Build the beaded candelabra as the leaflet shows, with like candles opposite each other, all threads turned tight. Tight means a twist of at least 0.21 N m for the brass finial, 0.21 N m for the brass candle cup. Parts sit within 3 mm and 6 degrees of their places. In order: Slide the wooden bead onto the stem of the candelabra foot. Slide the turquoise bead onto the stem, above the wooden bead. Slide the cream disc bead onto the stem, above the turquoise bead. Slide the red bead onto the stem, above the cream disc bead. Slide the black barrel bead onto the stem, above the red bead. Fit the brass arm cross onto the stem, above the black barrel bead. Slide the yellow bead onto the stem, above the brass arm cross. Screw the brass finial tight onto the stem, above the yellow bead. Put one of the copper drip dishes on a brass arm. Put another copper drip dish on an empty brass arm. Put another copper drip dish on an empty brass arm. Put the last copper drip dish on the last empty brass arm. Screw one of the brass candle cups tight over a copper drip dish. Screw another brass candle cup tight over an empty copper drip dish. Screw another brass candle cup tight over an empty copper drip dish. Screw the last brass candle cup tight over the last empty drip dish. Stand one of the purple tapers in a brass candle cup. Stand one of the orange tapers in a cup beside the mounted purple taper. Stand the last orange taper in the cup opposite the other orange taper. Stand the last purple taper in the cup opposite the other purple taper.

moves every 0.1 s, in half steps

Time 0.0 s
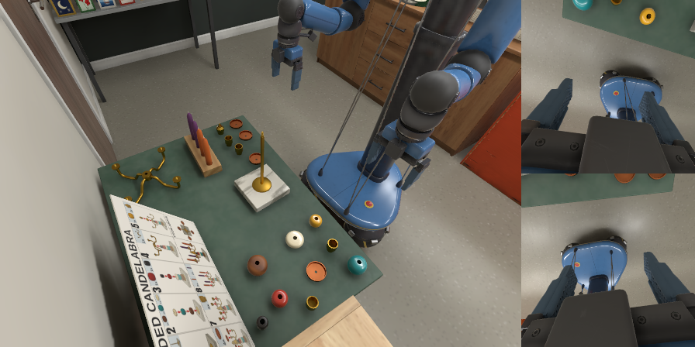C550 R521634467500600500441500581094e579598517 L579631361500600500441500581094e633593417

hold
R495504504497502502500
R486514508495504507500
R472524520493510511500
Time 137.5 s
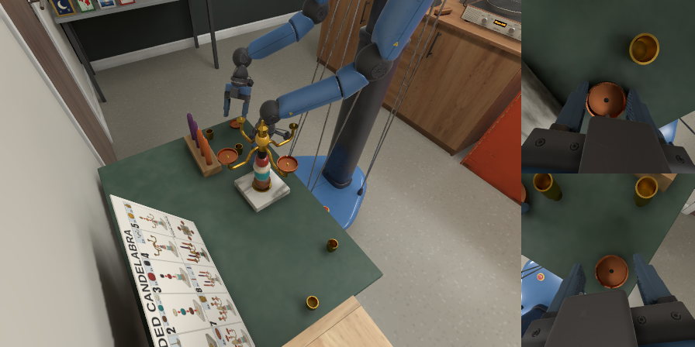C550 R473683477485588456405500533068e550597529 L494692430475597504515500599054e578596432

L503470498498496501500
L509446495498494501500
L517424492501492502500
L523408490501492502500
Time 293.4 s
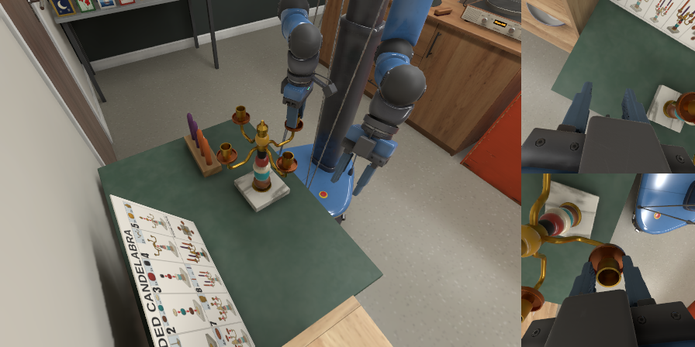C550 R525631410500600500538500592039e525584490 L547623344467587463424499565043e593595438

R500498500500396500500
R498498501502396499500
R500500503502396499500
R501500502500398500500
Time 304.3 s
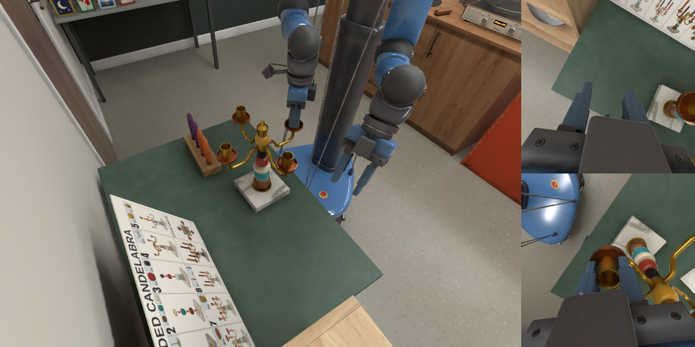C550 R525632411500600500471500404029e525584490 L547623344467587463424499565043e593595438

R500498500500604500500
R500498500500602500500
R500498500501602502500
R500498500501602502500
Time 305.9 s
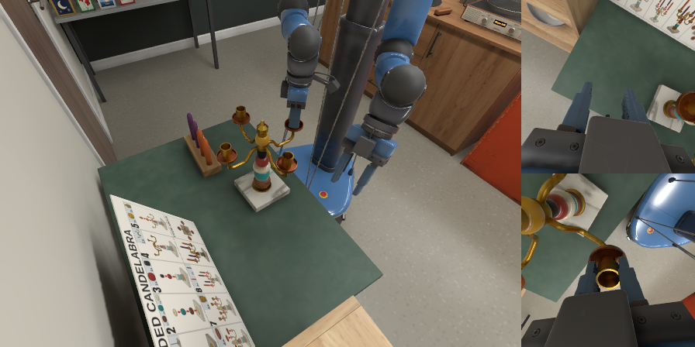C550 R525632411500600500527500596029e525584490 L547623344467587463424499565043e593595438

R500500500500604500500
R500500500500606500500
R500500500501602502500
R500500500501584502500
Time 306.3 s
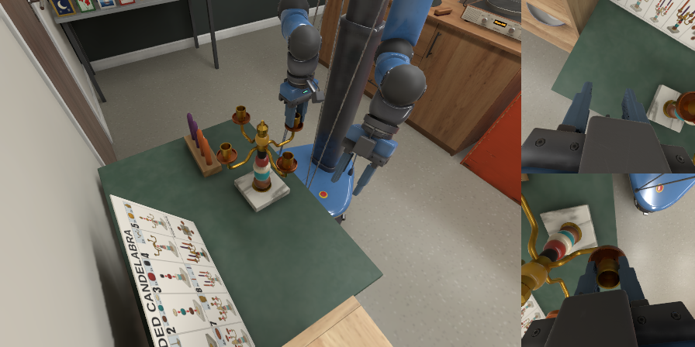C550 R525632411500600500587500550029e525584490 L548623344467587463424499565043e593595438

R500498500500562500500
R498498501500536500500
hold
hold
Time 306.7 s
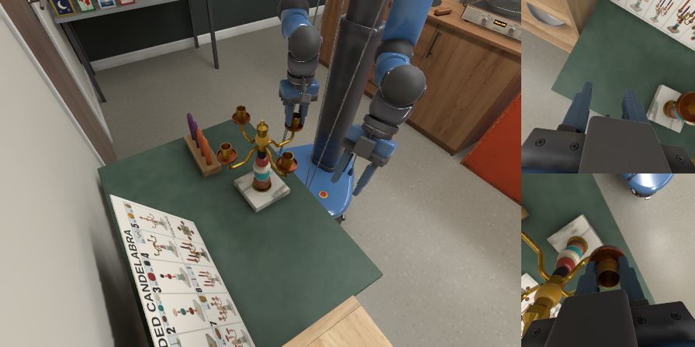C550 R525632410500600501597500523030e525584489 L548623344467587463424499565043e593595438

R500500500500502500513
hold
hold
hold
hold
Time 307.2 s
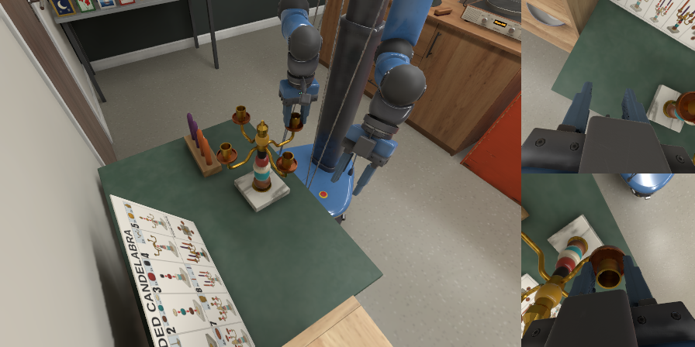C550 R525632410500600501597500523043e525584489 L547623344467587463424499565043e593595438

hold
hold
hold
R497488512503498500500
R493480526507496502500
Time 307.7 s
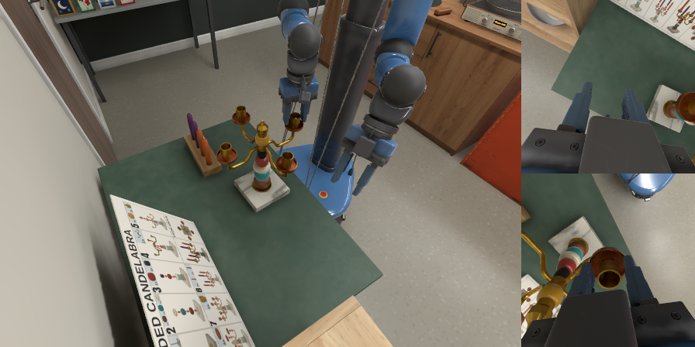C550 R525630412500600502597500523043e525584490 L547623344467587463424499565043e593595438

R481490551511488504500
R470506572514480504500
R462522581515474503500
R459532581515470506500
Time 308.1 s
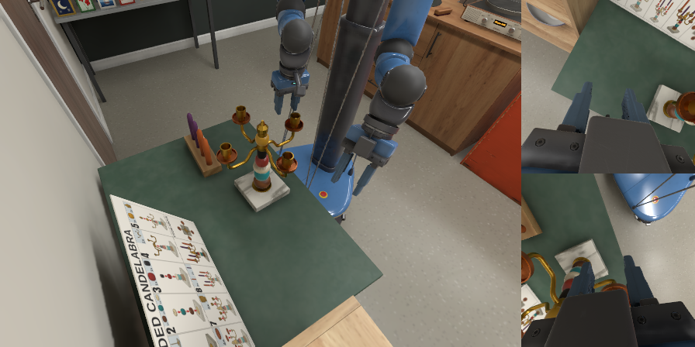C550 R518633427495599512592500539043e524589498 L548623344467587463424499565043e593595438

R459536573513468507500
R460534565512466506500
R461534557511466507500
R463532550509466508492
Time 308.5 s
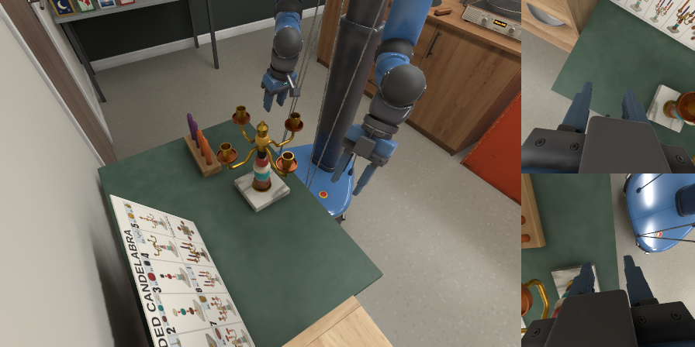C550 R509640441487598518579500561043e523593509 L547623344467587463424499565043e593595438

R462528543508466507500
R461526538508466507500
R460524534506466508500
R461522531506466508500
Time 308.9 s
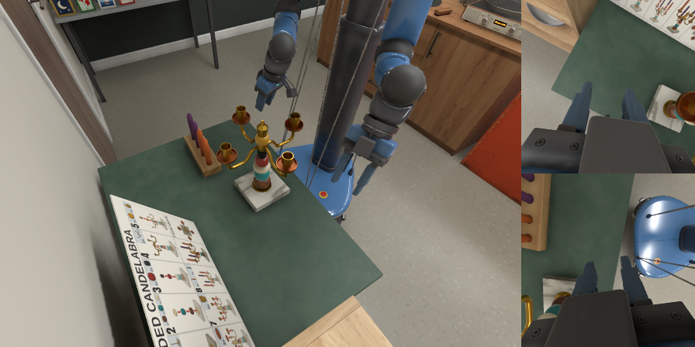C550 R501646450477596518561500579035e523595517 L547623344467587463424499565043e593595438

R461520525505466509500
R462518520505466509500
R461516515505466509500
R459512512503466508500
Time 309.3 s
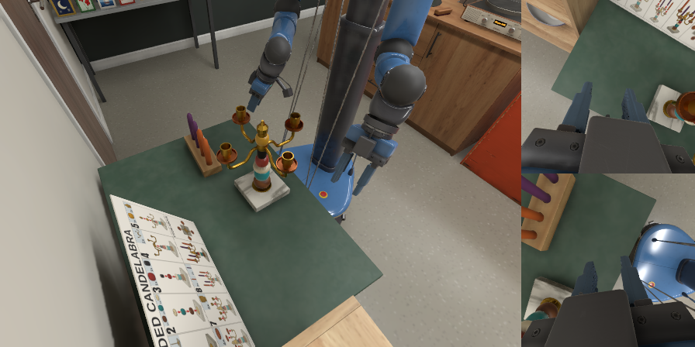C550 R492650454467593514538500593035e523597524 L548623344467587463424499565043e593595438

R458510508502466509500
R458510505502466512500
R458508502502466512500
R458506498502466512500
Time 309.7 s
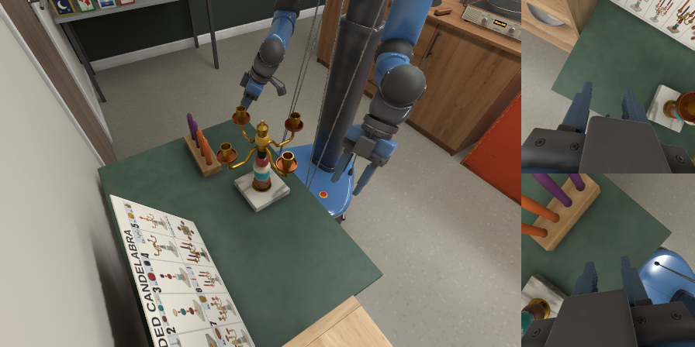C550 R483652455457590505512500599035e524597529 L547623344467587463424499565043e593595438

R455504495502466512500
R454502493500468513500
R454502490498468514500
R452502487498466514500
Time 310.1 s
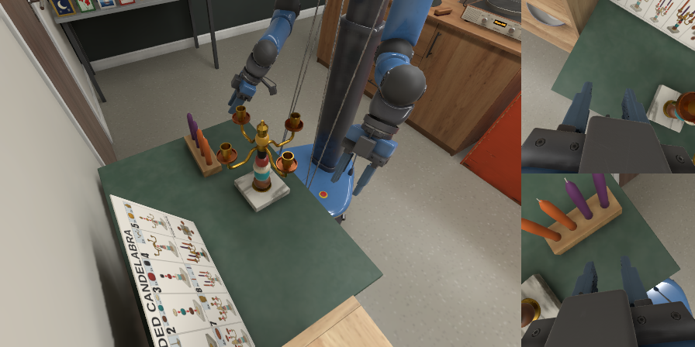C550 R472653453449586494487500599035e524598533 L547623344467587463424499565043e593595438

R449500484497468512500
R449500481496468514500
R447502478494468515500
R444504478494468515500
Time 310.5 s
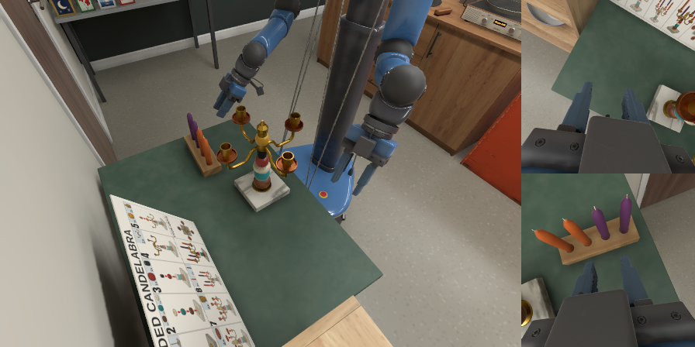C550 R460653448444580478463500593035e524598535 L547623344467587463424499565043e593595438

R444514478493470513500
R449522481493474513500
R469526489496484508500
R488524497
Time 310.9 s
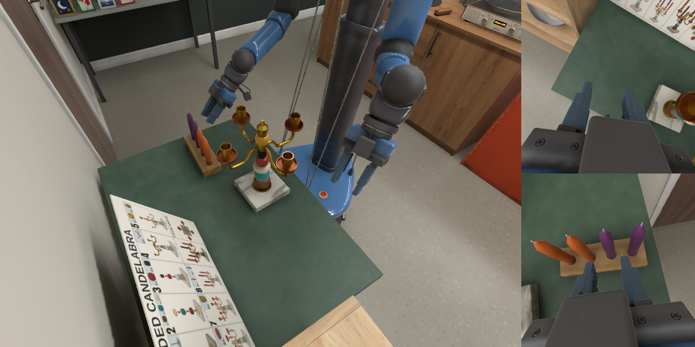C550 R452658445443575466449499586035e523598534 L547623344467587463424499565043e593595438

R497512500
hold
hold
R500500500
R500502500 L500500500
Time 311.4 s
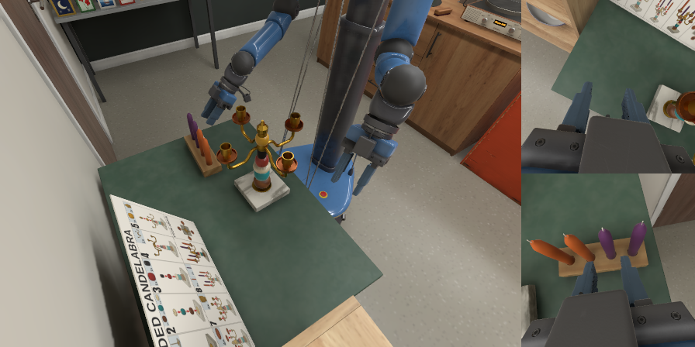C550 R451659445442575466449500586035e523598533 L548623344467587463424499565043e593595438

R500510500e501510502 L500510500e501510502
R500524500e501526502 L500526500e501526502
R500540500e501538502 L500540500e501538502
R500550500e500542500 L500548500e500542503
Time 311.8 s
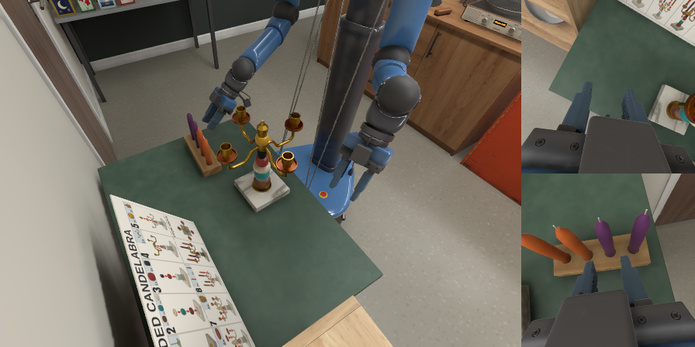C550 R451666445442574466449500586035e523602533 L548630344467587463424499565043e593600439

R500550500e500542500 L500548500e501542504
R500542500e500540500 L500542500e501542502
R500534500e501540502 L500534500e500540500
R500522500e502536503 L500522500e499536498
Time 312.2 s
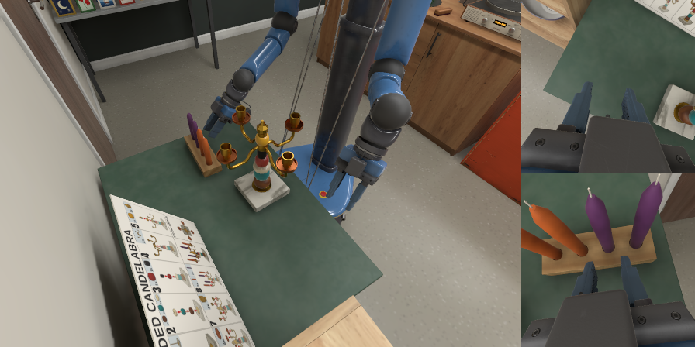C550 R451675445442575466449500586035e523612533 L547639344467587463424499565043e593609439

hold
hold
hold
hold
hold
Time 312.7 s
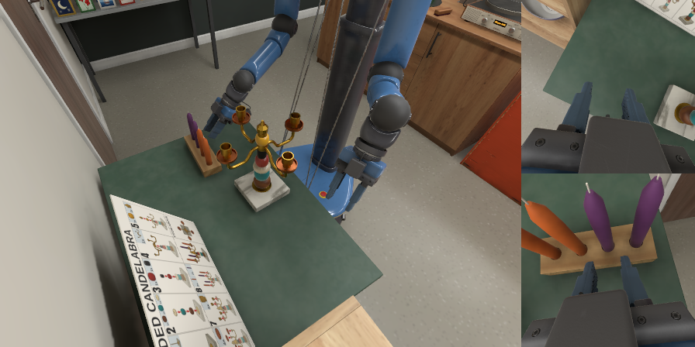C550 R451676445442575466449500586035e523614533 L547639344467587463424500565043e593611438

R488504494498498501500
R474508487
R464512480
R461514477
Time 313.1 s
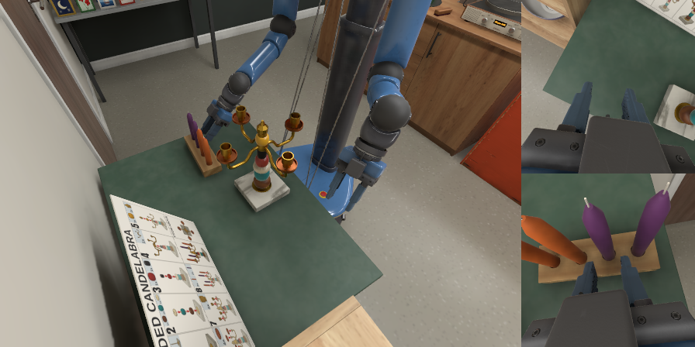C550 R446677443442574465448500586035e520613529 L548639344467587463424499565043e593611438

R467510480
R479506486
R489502493
L501498502
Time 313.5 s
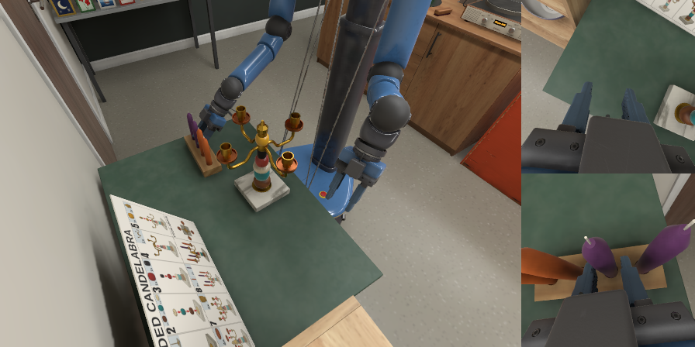C550 R441679440442574465448500586035e517613524 L547640344467587463424499565043e593611438

hold
R501500502499500498480
hold
hold
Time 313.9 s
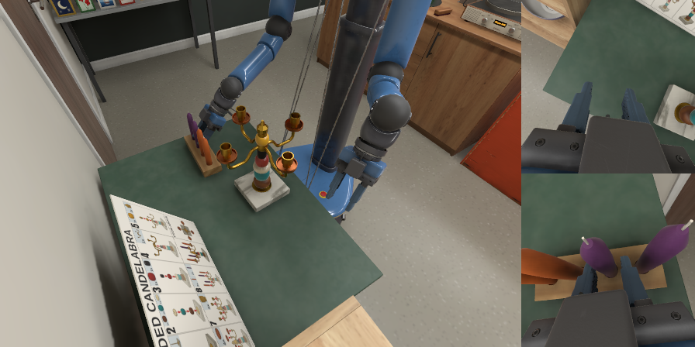C550 R441679440443574465448501586035e517613524 L547639344467587463424499565043e593611438

hold
hold
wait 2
R500498500500500500492
hold
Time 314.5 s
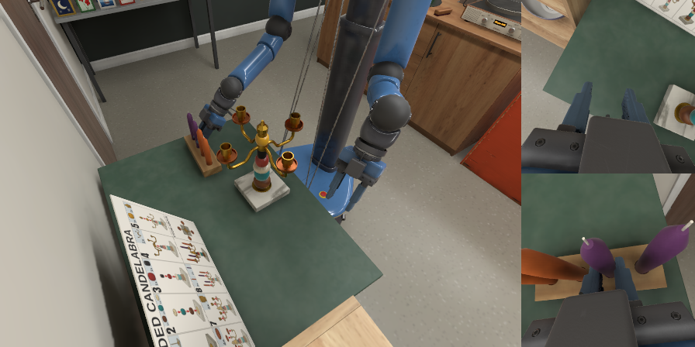C550 R441679440443574465448501586020e517613524 L547639344467587463424499565043e593611438

hold
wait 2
R500486500
R500472500
R500460500
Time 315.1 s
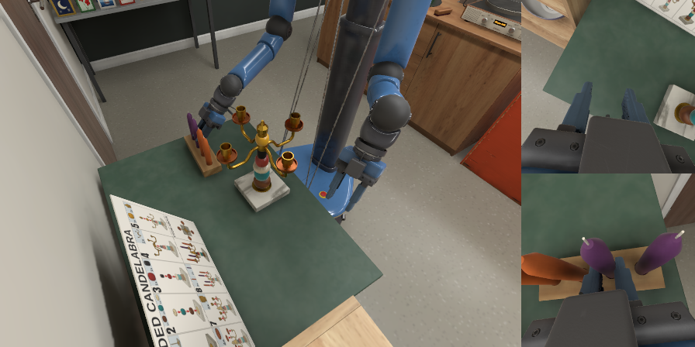C550 R441676440443574465448501586020e517613525 L547639344467587463424499565043e593611438

R501452502500498500500
R507440502503494498500
R514430502503490495500
R529418498503484495500
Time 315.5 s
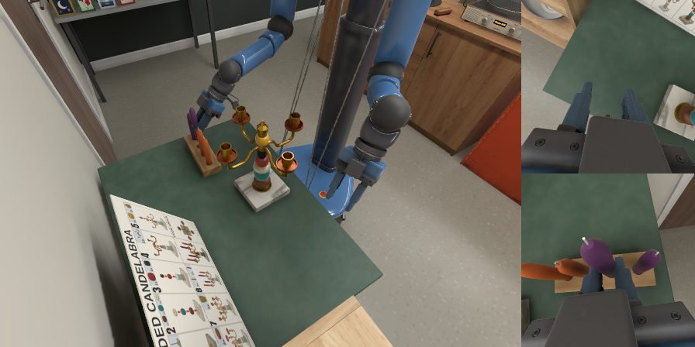C550 R443663440446576463445501583020e519613528 L547639344467587463424499565043e593611438

R542410492505478496500
R551408480505474496500
R554412468503474498500
R551416452500476500500
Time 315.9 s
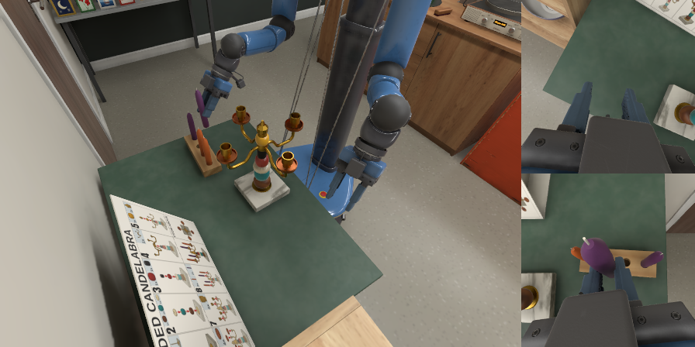C550 R453644436455578457431500572020e520613528 L548639344467587463424499565043e593611438

R548422439500480500500
R547428430499482498500
R543432422497482500500
R539438418497484502500
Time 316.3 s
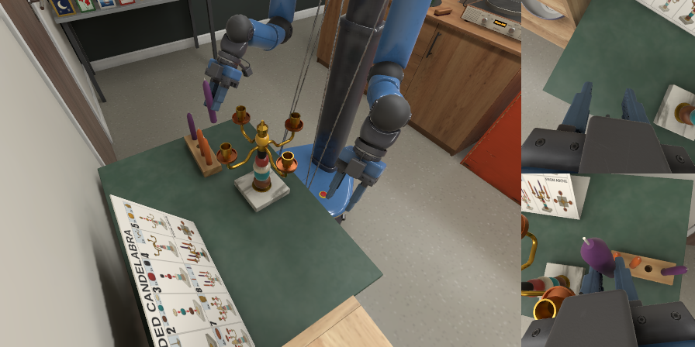C550 R463627421462578450421500561020e516611518 L547639344467587463424500565043e593611438

R537442415498486501500
R535446411498486501500
R532448411497486502500
R529452408496486501500
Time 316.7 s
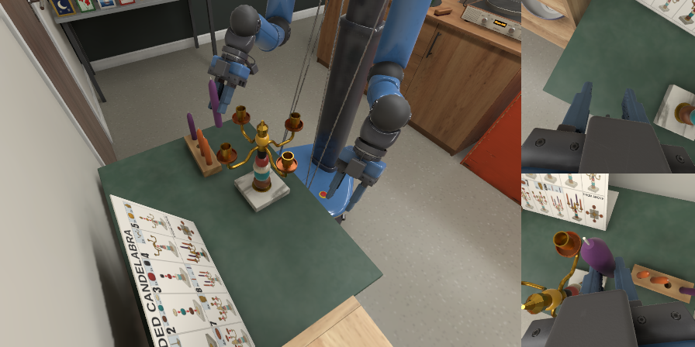C550 R470616401466576445415500553020e513606502 L547639344467587463424500565043e593611438

R528454406496484501500
R526458413497482502500
R523464426498480501500
R517478448497480500500
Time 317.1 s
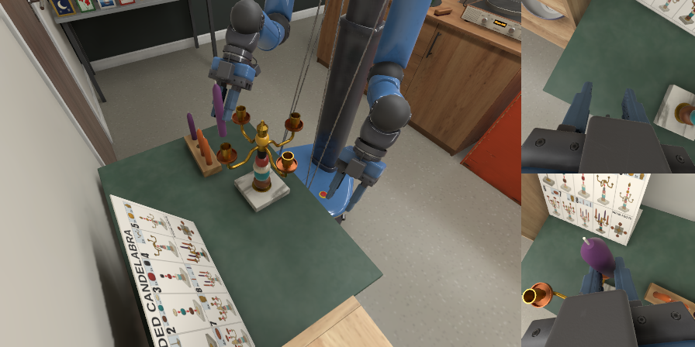C550 R476607382473575440409499541020e511597487 L547640344467587463424499565043e593611438

R512494470497482500500
R504510489497488500500
R500518500
R498512501
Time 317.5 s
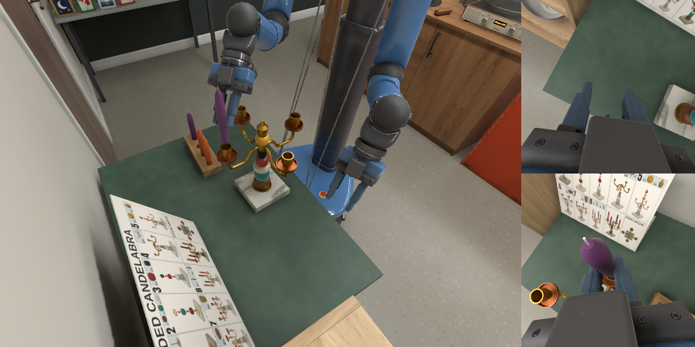C550 R477608378479574437405500532020e510596486 L547639344467587463424499565043e593611438

R500504500
hold
hold
R501500502
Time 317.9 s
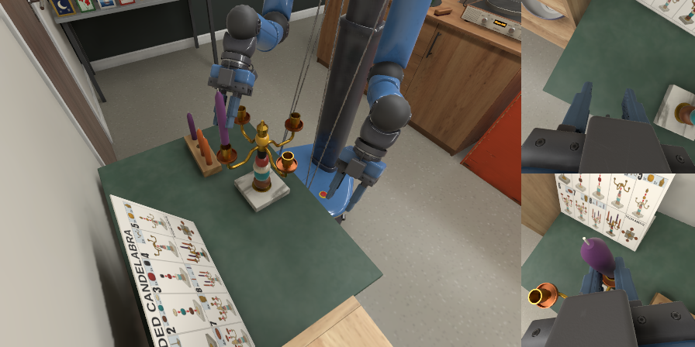C550 R477609378479574437405500532020e510596486 L547640344467587463424499565043e593611438

R501504502
R501508502
R500510500
R500510500
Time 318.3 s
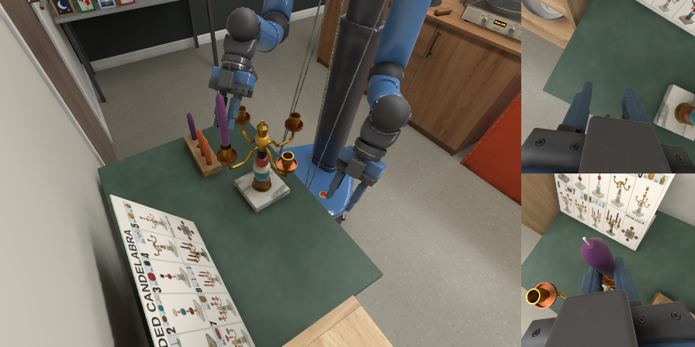C550 R477610378479574437405500532020e511597487 L547639344467587463424499565043e593611438

R500510500
R500508500
R501508502
R501508502
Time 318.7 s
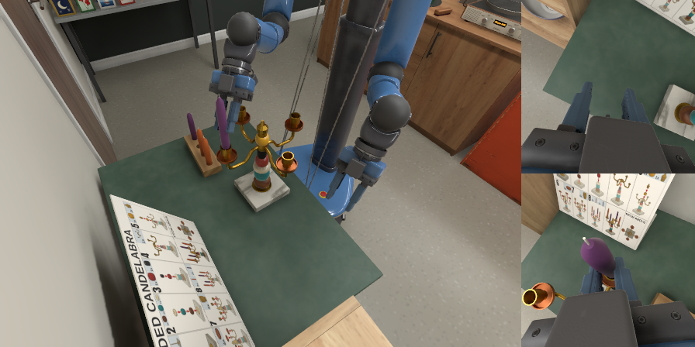C550 R478612378479574437405500532020e511597487 L547639344467587463424499565043e593611438

R500510500
R500510500
R501510502
R501510502
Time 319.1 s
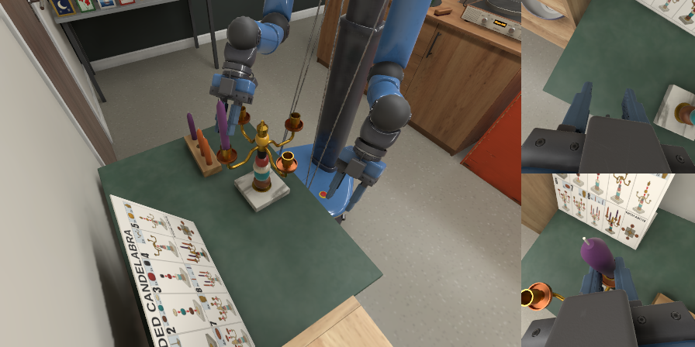C550 R477615378478574437405500532020e511598488 L547639344467587463424499565043e593611438

R500510500
R500510500
R501510502
R501510502
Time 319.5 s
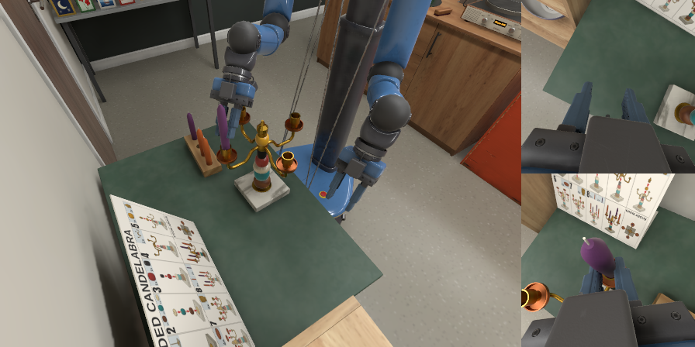C550 R477617378478574437405500532020e511598489 L547639344467587463424499565043e593611438

R500506500
hold
hold
R500502500502500499515
hold
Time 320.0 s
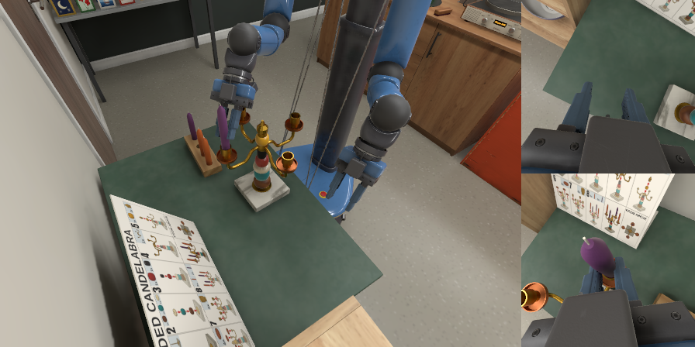C550 R477618378478574437405500532020e511598489 L548639344467587463424499565043e593611438

hold
hold
hold
hold
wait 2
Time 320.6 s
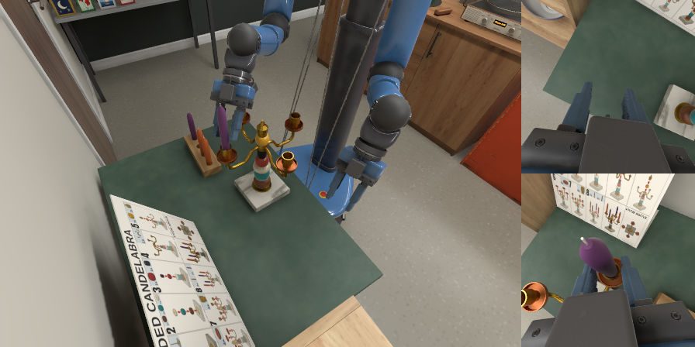C550 R478618378479575437405501532035e511598488 L547639344467587463424499565043e593611438

R505500516
R510502535
R506512562503500500500
R495524583
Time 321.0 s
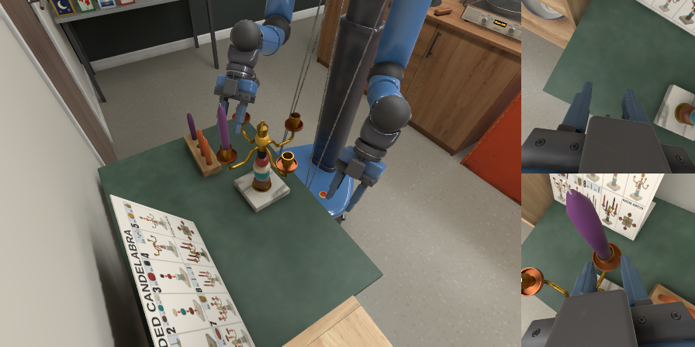C550 R479620388479575438405500532035e513602495 L548640344467587463424499565043e593611438

R472528591504500499500
R451526590506500498500
R443530589
R443538586
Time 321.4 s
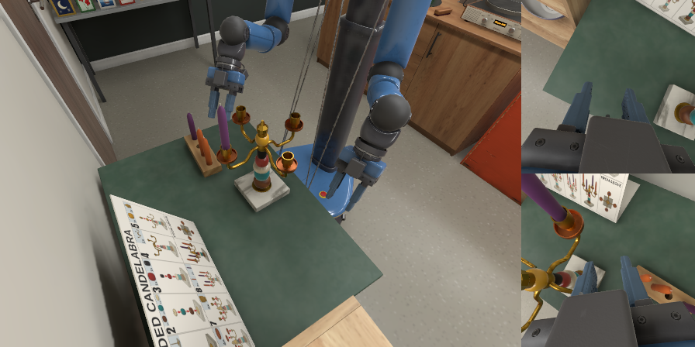C550 R469627408480577440405500532035e513609509 L547639344467587463424499565043e593611438

R449548581
R454556577
R459566573498500501500
R464574567497500502500
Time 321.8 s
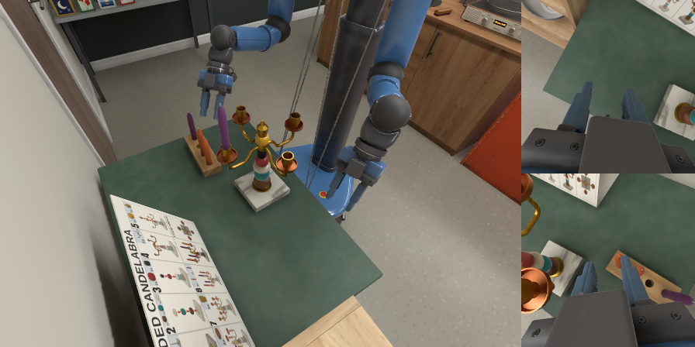C550 R459640425479576439405500532035e515612523 L548639344467587463424499565043e593611438

R469584560497500502500
R471588554497500502500
R476592547497502502500
R481592541
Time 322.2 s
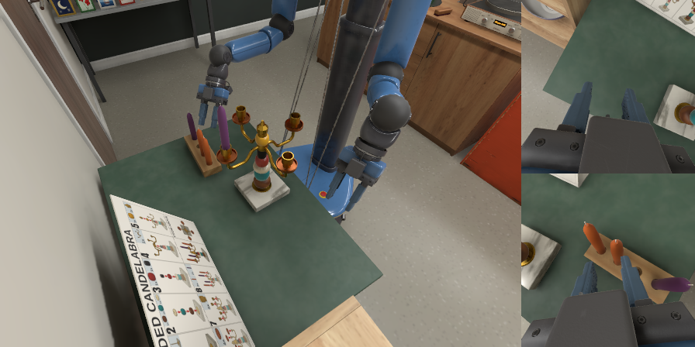C550 R453660436478575437405500532035e520614531 L547639344467587463424499565043e593611438

R486586531
R489574521
R494554512500500500500
R498532504
